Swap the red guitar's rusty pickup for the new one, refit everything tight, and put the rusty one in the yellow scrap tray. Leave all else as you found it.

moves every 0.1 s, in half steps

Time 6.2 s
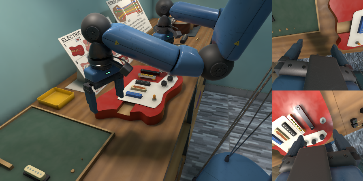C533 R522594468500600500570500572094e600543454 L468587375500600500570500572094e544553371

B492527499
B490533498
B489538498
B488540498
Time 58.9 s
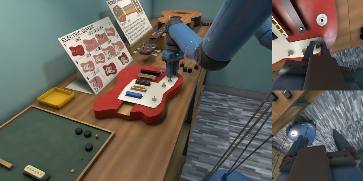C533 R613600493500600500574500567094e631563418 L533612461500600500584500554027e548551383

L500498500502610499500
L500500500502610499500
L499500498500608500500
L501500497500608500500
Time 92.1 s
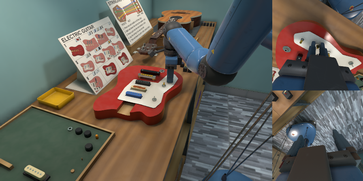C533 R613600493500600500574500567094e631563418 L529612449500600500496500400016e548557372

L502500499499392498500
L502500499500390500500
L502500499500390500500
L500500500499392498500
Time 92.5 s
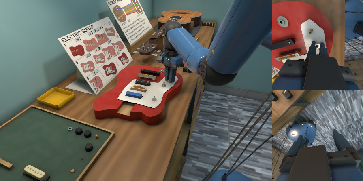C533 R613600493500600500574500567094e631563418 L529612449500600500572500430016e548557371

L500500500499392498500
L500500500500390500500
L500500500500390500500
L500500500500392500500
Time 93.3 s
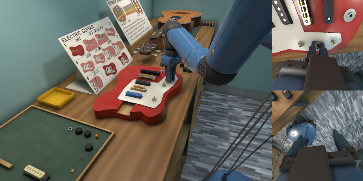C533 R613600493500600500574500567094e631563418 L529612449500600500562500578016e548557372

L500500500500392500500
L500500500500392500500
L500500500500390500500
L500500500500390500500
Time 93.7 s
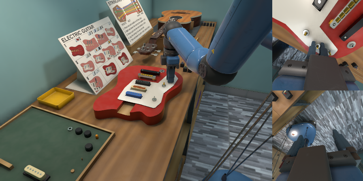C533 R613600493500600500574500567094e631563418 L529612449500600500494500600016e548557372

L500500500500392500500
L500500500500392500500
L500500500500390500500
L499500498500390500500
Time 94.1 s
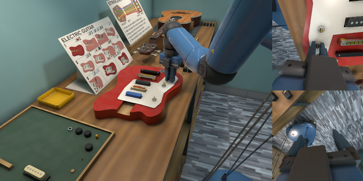C533 R613600493500600500574500567094e631563418 L529612449500600500416500554016e548557372

L499500498500392500500
L499500498500400500514
L499500498500438500511
L500500500500478500500
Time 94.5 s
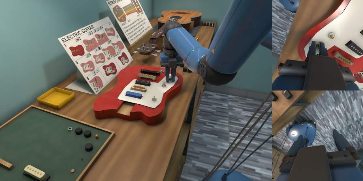C533 R613600493500600500574500567094e631563418 L529612449500600500400500498016e548557372

hold
hold
hold
L500498500500508500500
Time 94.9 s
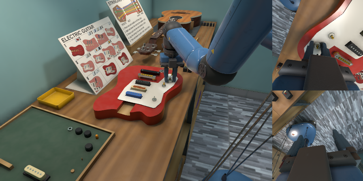C533 R613600493500600500574500567094e631563418 L529612449500600500400500497027e548557372

L500498500500546500500
L500498500500588500500
L500500500500606500500
L500500500500608500500
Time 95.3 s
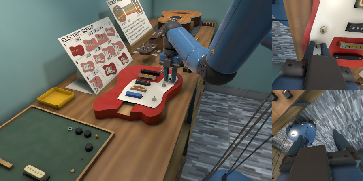C533 R613600493500600500574500567094e631563418 L529612449500600500420500559027e548557372

L502500499500608500500
L502500499500610500500
L499500498500610500500
L499498498500608500500
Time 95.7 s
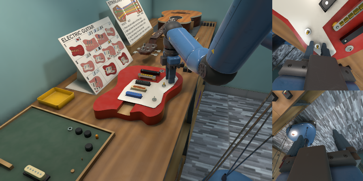C533 R613600493500600500574500567094e631563418 L529612449500600500491500600027e548557372

L500498500500608500500
L500500500500602500500
L500500500500562500500
L500500500500520500500
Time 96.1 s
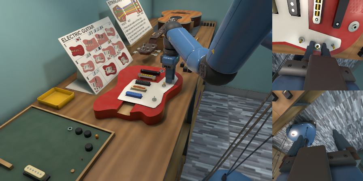C533 R613600493500600500574500567094e631563418 L529612449500600500547500588027e548557372

hold
L500500500500500500473
hold
hold
hold
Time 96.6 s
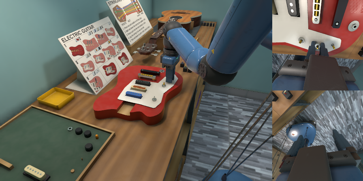C533 R613600493500600500574500567094e631563418 L529612449500600500548500588017e548557372

hold
hold
L500498500500492500500
L500498500500454500500
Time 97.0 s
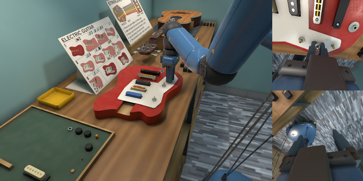C533 R613600493500600500574500567094e631563418 L529612449500600500541500591016e548557372

L500498500500412500500
L500496500500394500500
L500496500500392500500
L500496500500392500500
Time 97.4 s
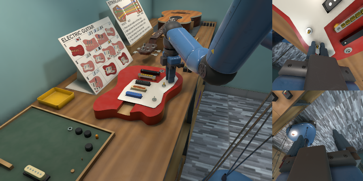C533 R613600493500600500574500567094e631563418 L529612449500600500464500593016e548557372

L500496500500390500500
L500496500500390500500
L500494500500392500500
L500494500500392500500
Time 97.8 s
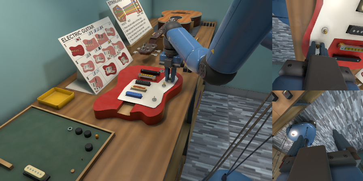C533 R613600493500600500574500567094e631563418 L529612449500600500411500545016e548557372

L500494500500398500500
L500498500500438500500
L502500499500480500500
hold
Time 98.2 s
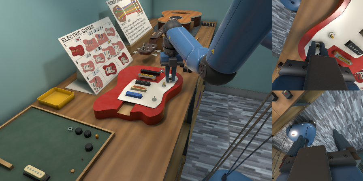C533 R613600493500600500574500567094e631563418 L529611449500600500400500498016e548557372

L499500498500500500500
L499498498
L500488500
L502478499
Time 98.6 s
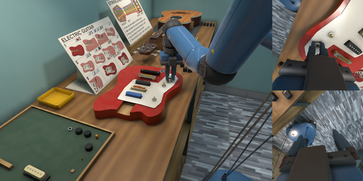C533 R613600493500600500574500567094e631563418 L529610449500600500400500498016e548557372

L502470499
L496466495
L472466475500504500500
L445470449500510500500
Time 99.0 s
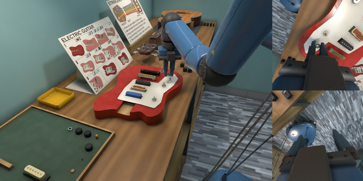C533 R613600493500600500574500567094e631563418 L527603447500600500400500499016e547557371

L423480428500524500500
L411490413498542501500
L406496409498556501500
L405498409498566501500
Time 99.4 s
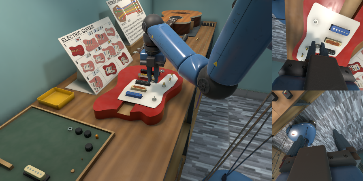C533 R613599493500600500574500567094e631563418 L505600427501600500406501534016e544560360

L405500411499572503500
L405500411499574503500
L405500411498572501500
L403500410500572500500
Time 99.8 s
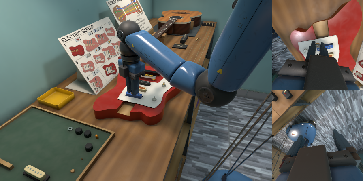C533 R613600493500600500574500567094e631563418 L485600407501600500438500578016e541561354

L403500410500574500500
L403500410499572503500
L405502409499572503500
L405504409498572501500
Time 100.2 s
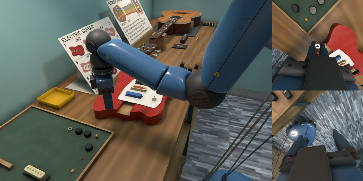C533 R613600493500600500574500567094e631563418 L464601387501600501488499599016e534560351

L403512412499572503500
L407526415499568503500
L417552424499554503500
L431576437499538503500
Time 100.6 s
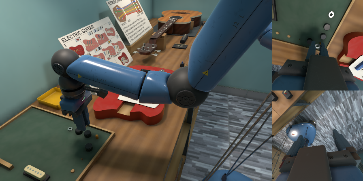C533 R613600493500600500574500567094e631563418 L445609369501600501533499594016e522556348

L458582461498522501500
L481572484
L494550496499502503500
L500528500
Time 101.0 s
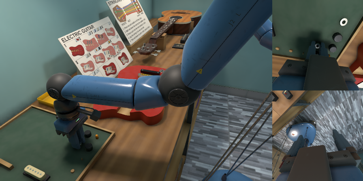C533 R613600493500600500574500567094e631563418 L441623366500600500539500592016e518554347

hold
L500502500
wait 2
L500502500500500500514
L500502500500500500510
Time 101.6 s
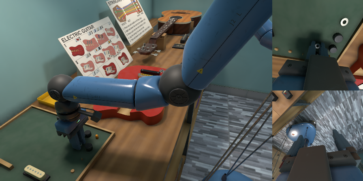C533 R613600493500600500574500567094e631563418 L441624366500600500539500592016e518555347

hold
hold
L500502500
hold
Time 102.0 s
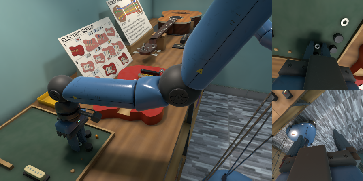C533 R613600493500600500574500567094e631563418 L441624366500600500539500592026e518555347

hold
hold
L500488500
L500474500500502500500
L503458501500504500500
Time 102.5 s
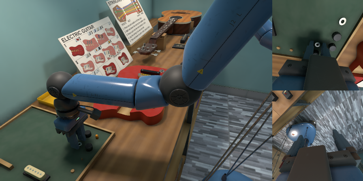C533 R613600493500600500574500567094e631563418 L441620366500600500540500592026e518555347

L507444508500510500500
L522432521500528500500
L538428534500546500500
L555440549500568500500
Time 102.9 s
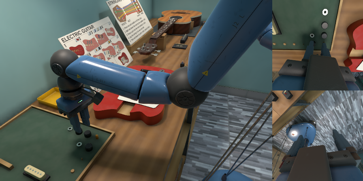C533 R613600493500600500574500567094e631563418 L447605371499600500563501578026e522556348

L566456560499588498500
L572474565499598498500
L576486568499604498500
L576496570499606498500
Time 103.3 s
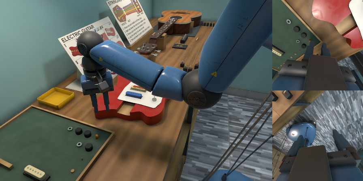C533 R613600493500600500574500567094e631563418 L461600384500600499597501523026e531559350

L576500570502606499500
L576500568502604499500
L576500568499604498500
L576500568499604498500
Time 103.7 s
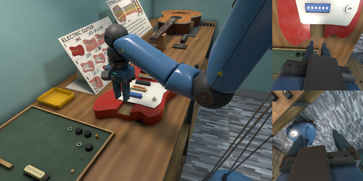C533 R613600493500600500574500567094e631563418 L480600401500600499578500437026e539561352

L576500568502604499500
L576500568502604499500
L576500568502604499500
L576500568501604497500
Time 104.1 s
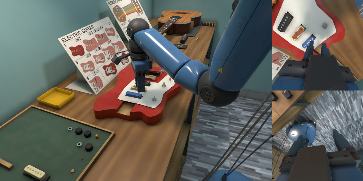C533 R613600493500600500574500567094e631563418 L494600415499600500519500402026e543561355

L576500570499606498500
L576500570500604500500
L573500567502600499500
L568502561502586499500
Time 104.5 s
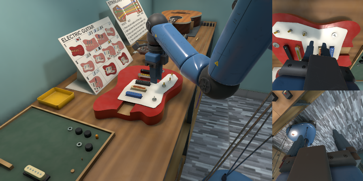C533 R613600493500600500574500567094e631563418 L511600430500600499443499418026e545560360

L560504556502570499500
L542510539502548499500
L524516521501528497500
L508510510499514498500
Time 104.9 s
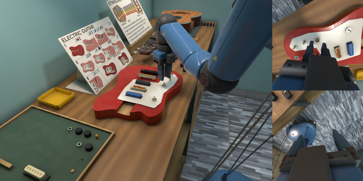C533 R613600493500600500574500567094e631563418 L521603439500600500415500447026e547559365

hold
hold
hold
hold
hold
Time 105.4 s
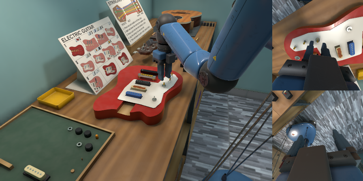C533 R613600493500600500574500567094e631563418 L521603439500600499415500448026e547559365

L500516500
L500534500
L501538497
L501532497
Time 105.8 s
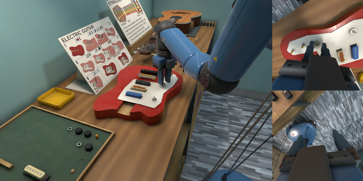C533 R613600493500600500574500567094e631563418 L521610439500600499415500448026e547559365

L500526500
L501518502503500501500
L500508500
L500502500
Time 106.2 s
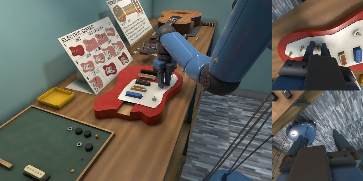C533 R613600493500600500574500567094e631563418 L521613439500600500415500448026e547559364

hold
L500500500500500500473
hold
hold
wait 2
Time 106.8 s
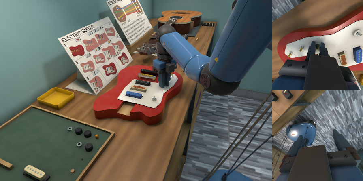C533 R613600493500600500574500567094e631563418 L521613439500600500415500448017e547559364

hold
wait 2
L500498500500454500500
L500498500499406498500
L500498500500392500500
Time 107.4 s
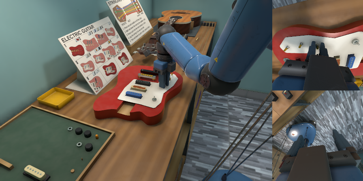C533 R613600493500600500574500567094e631563418 L521613439500600500438500422016e547559364

L500500500500392500500
L500500500500392500500
L500500500500390500500
L500500500500390500500
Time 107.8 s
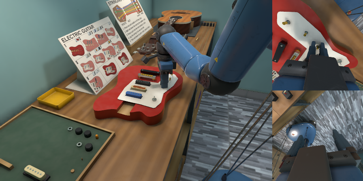C533 R613600493500600500574500567094e631563418 L521613439500600500516500401016e547559364

L500498500500392500500
L500498500500392500500
L500498500499392498500
L500498500499390498500
